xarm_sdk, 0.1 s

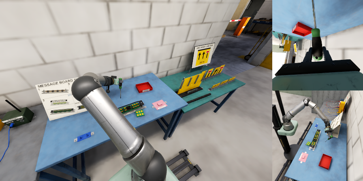R 685 -217 184, 32 -79 -52, 88 45 -16, 33. Base. Camera 0 100 714, 61 -44 -66, -59 -81 0
arm.set_servo_cartesian([685.5, -216.7, 183.9, -163.5, 56.9, 131.3])
arm.set_gripper_position(257)
base.move(0.0, 0.0, 0.0)

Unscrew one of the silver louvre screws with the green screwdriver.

arm.set_servo_cartesian([681.5, -211.8, 190.9, -173.8, 74.0, 118.3])
arm.set_gripper_position(215)
base.move(0.1, 0.1, 0.0)
